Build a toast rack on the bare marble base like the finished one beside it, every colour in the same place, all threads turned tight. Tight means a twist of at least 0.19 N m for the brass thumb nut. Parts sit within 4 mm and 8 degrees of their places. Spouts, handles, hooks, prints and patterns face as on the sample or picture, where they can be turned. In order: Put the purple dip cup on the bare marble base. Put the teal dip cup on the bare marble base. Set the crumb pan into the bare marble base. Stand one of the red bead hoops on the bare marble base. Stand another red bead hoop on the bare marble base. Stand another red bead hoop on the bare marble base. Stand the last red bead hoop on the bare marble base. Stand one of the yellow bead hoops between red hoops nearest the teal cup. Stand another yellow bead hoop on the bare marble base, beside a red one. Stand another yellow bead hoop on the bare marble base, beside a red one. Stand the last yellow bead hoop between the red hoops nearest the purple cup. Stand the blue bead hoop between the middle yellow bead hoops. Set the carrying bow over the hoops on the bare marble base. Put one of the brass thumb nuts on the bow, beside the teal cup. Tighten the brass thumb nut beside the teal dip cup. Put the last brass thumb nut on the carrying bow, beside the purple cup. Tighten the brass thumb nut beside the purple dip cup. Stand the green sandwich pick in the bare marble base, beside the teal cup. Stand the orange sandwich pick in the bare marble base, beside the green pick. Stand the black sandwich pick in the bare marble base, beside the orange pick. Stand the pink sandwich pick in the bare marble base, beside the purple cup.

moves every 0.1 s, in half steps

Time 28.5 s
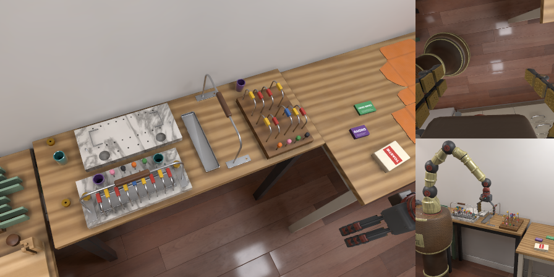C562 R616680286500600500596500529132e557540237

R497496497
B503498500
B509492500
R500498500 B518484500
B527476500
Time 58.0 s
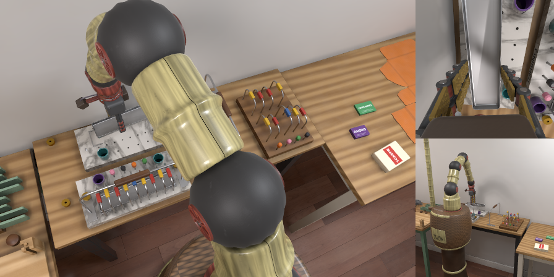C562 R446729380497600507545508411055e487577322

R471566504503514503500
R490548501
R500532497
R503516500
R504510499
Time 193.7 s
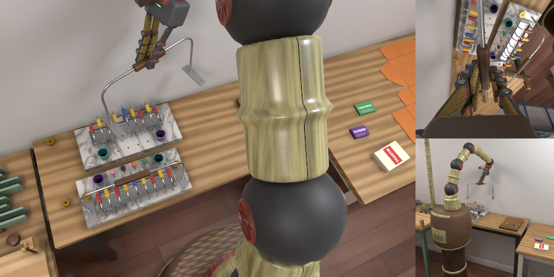C562 R474658387466590473564501423017e521549314

R389538502500542503500
R399552501500536503500
R422572500501526501500
R445590501501518501500
R473606500
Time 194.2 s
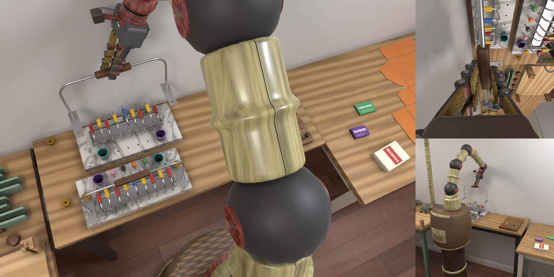C562 R450674388460590483540501409017e511555317

R493606501
R504594499
R504576499
R503552497
R503532497
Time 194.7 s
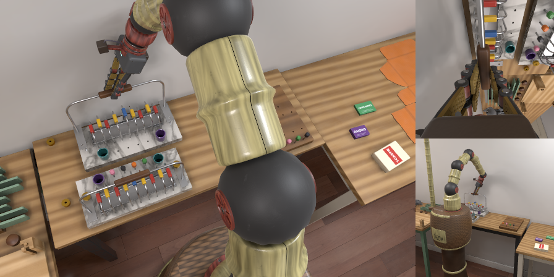C562 R449697388459590483539501408017e507566325

R504516499
R504510496
hold
hold
hold
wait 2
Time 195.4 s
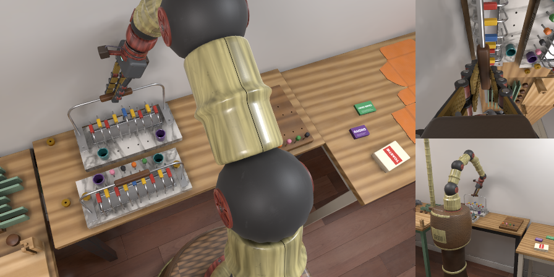C562 R449701388459590484539501408017e507568326

R506494500
hold
hold
hold
R504494499500502500500
R504496499499502499500
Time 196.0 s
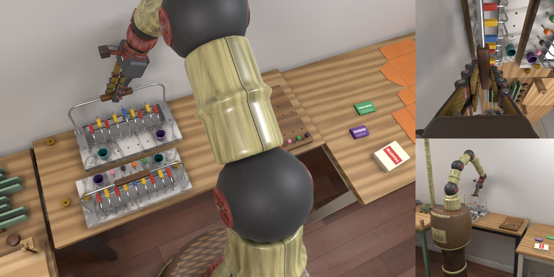C562 R449701388459590484539501408017e507568326

R504498499
hold
hold
hold
hold
R504496499
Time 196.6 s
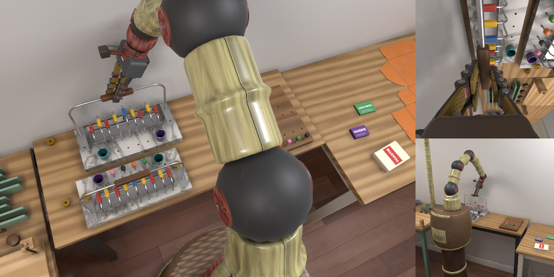C562 R449701388459590484538501408017e507568326

R503498500
R503502500
R501504499
R503506497
R503504497
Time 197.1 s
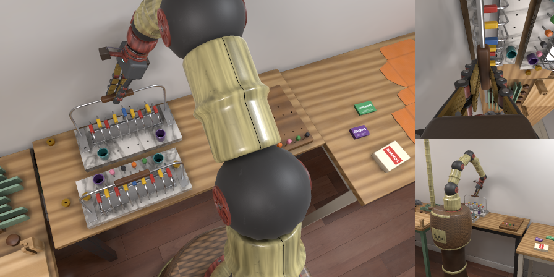C562 R449703388459590484538500408017e506570327

R503504497
R504504499
R504504499
R503504500
R501504499
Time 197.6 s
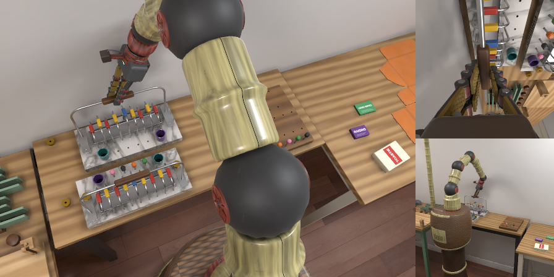C562 R449706389459590484538500408017e506571328

R503504497
R503500497
hold
hold
R503496500500500500514
hold
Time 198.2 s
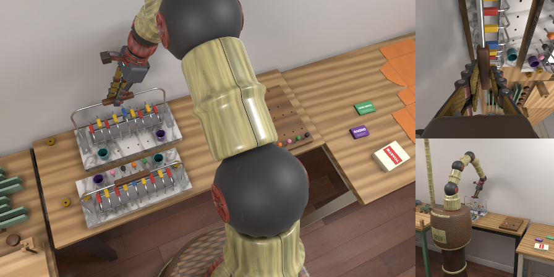C562 R449707388459590483538500408017e506572329

hold
R503496497
hold
hold
hold
hold
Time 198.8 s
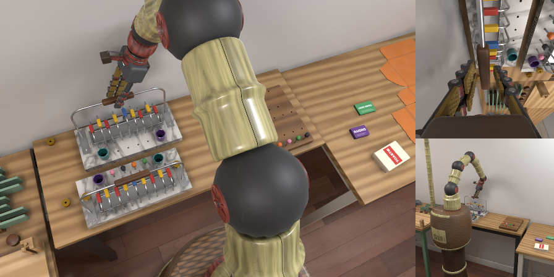C562 R449707388460590484538500408032e506572329

R503480497
R503460497
R500432497501498499500
R496418490501494499506
R481424476502486496500
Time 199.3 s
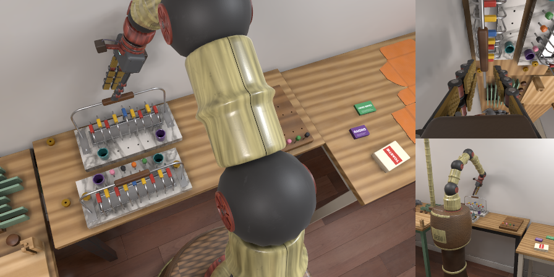C562 R448693387461590484541501409032e507565324

R467446463503478492500
R450478451505464488500
R444502446508454485500
R442518447511450485500
R445522450512448487500
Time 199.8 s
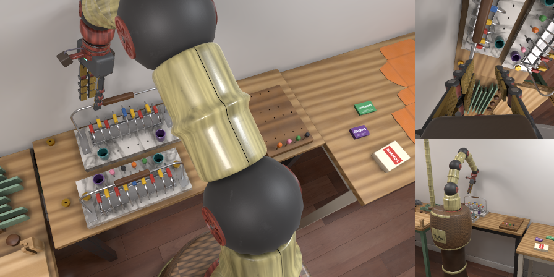C562 R435692375479595479571500429038e496563318

R444524456513448488500
R441524461515446489500
R437526468517446492500
R432526475519448494500
R432526483519448494500
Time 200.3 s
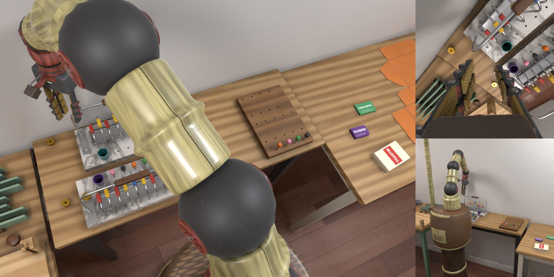C562 R418699367496599488595500470038e481569313

R430524490519448497500
R429524499520448498500
R430526503520448501500
R436534506520448501500
R442544507520448504500
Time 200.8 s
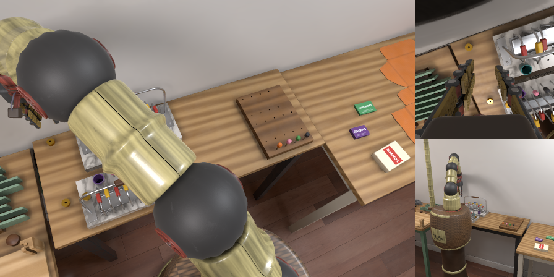C562 R399708367500600504599499517038e467578309

R452554506519448507500
R461564505518448508500
R471576504519448510500
R479584503518450511500
R487588501514460509500
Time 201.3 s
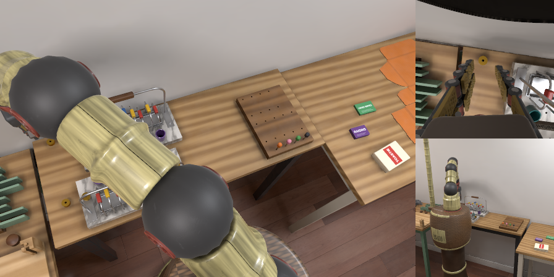C562 R389727369489598517581499559038e461589308

R493582501508474509500
R500566500505486506500
R504544499
R504522499
R504512499
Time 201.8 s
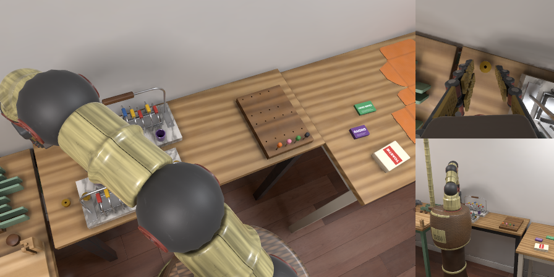C562 R388741369484597518575500566038e458599310

hold
R506500497
hold
hold
R500508503
R497520505
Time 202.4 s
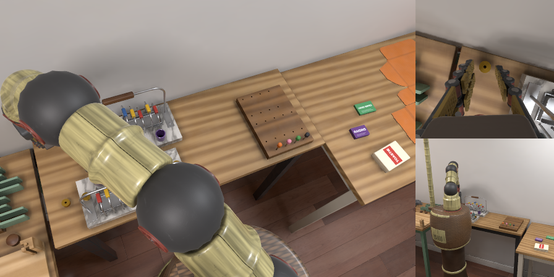C562 R388742369484597519575500566038e458600311

R500532503
R501532501
R504524499
R503512497500500500482
R503502497
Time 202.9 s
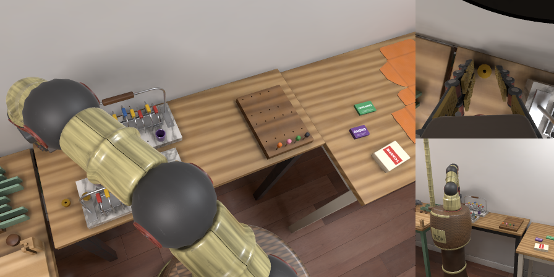C562 R388750370485597518575500566038e456607312

hold
hold
hold
hold
hold
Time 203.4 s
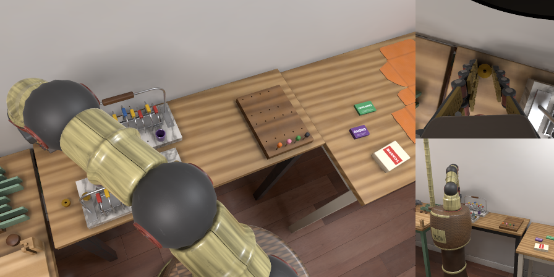C562 R388750370485597518575500566024e456607312

R501496499501500501493
R501496499501500501504
hold
hold
R504482499
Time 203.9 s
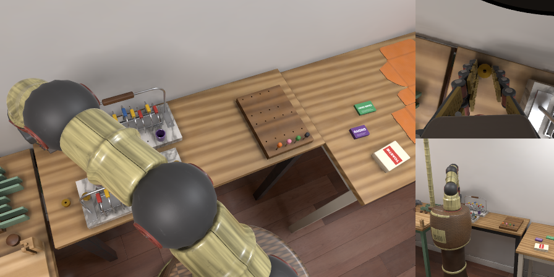C562 R388750370484597519575500566024e456607312

R506466495500498500500
R515446487500490500500
R528442472501482499500
R545444454501470499500
R563454441501462499500
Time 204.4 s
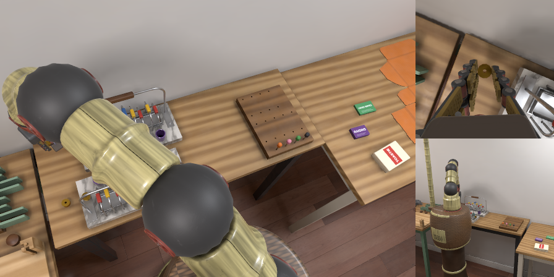C562 R394738363481597517564499577024e461594309

R577466445503458497500
R584472462504460499500
R584482489503462500500
R583490515501466499500
R568502525501474499500
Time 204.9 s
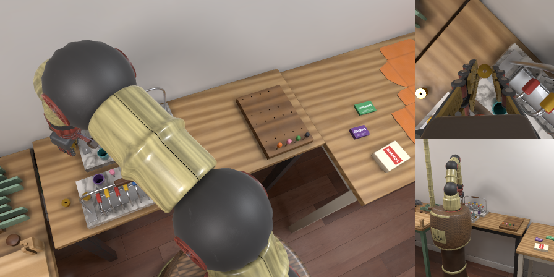C562 R415734359477596513535496594024e473581308

R551510521501484499500
R532514512
R518512505
R508510500
R506506497
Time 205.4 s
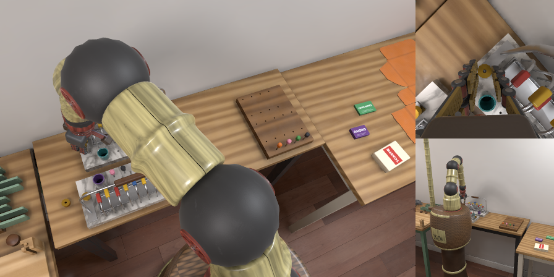C562 R421738362477596513531495595024e477583311

R504502499
R504498499
hold
hold
R504496496
R505498493
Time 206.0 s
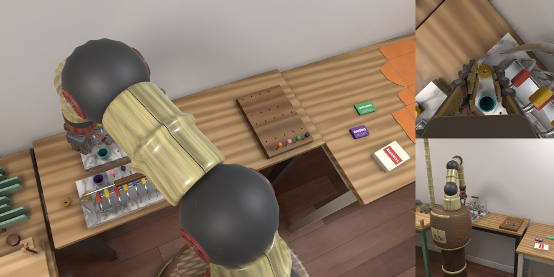C562 R421738362477596513531495595024e477584312

R505500493
R504500496
hold
hold
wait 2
R503498500
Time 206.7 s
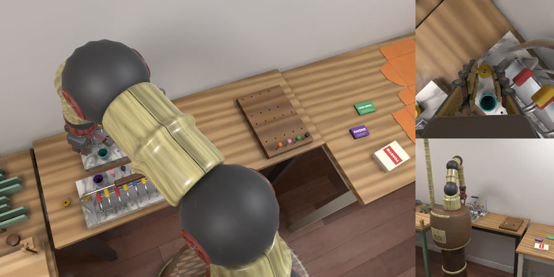C562 R421739361477596513531495595024e477584311

R503500500
R503502500
R501504499
R503506497
R503496497
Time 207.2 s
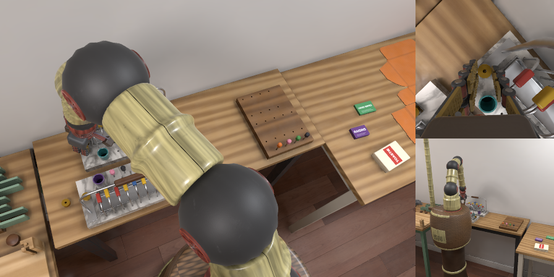C562 R421740361477596513531495595024e477585312

hold
hold
hold
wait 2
R501492499
R501488499
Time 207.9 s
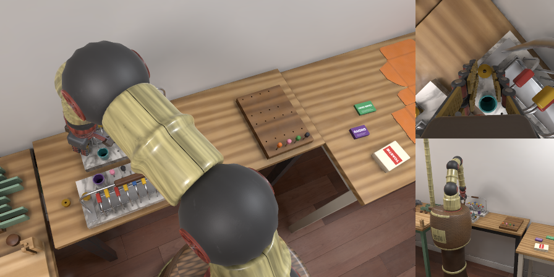C562 R421740361477596513531495595024e477585312

R503488497
hold
hold
hold
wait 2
R501498499
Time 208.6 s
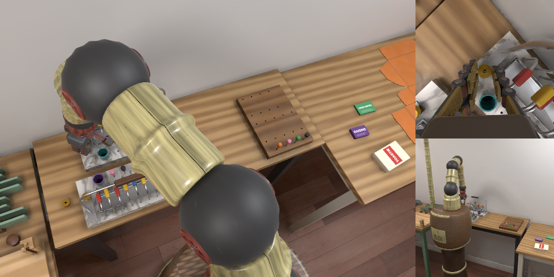C562 R421739361477596513531495595024e477584311

R501500499
R501502499
R503504497
R503506497
R503496497
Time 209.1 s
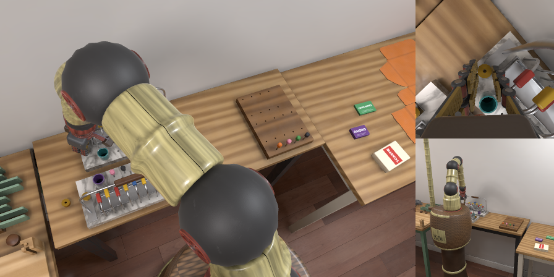C562 R421740361476596513531495595024e477585312

hold
hold
R503496500
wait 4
R503498497
R503500497
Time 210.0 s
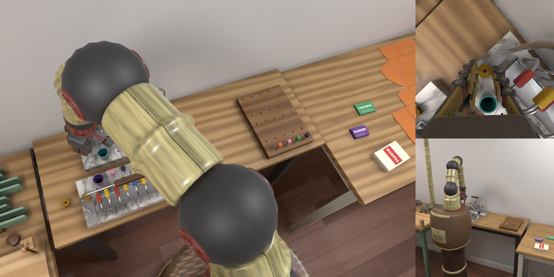C562 R421740361477596513531495595024e477585312

R503502497
hold
R501502499
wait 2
R501496499
R501498499
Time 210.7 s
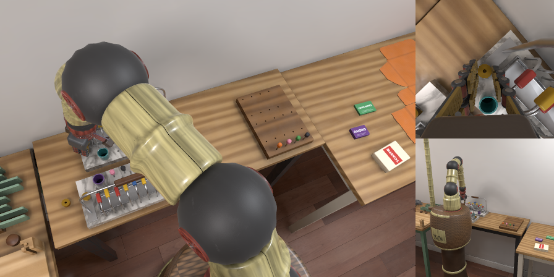C562 R421741361477596513531495595024e476586312

R501500499
R501502499
hold
hold
R500498497
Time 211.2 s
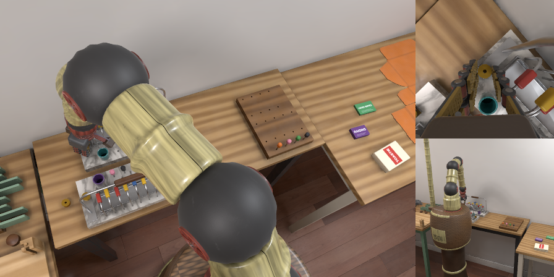C562 R421742361477596513531495595024e476586312

R500500497
hold
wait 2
R503500497
hold
hold
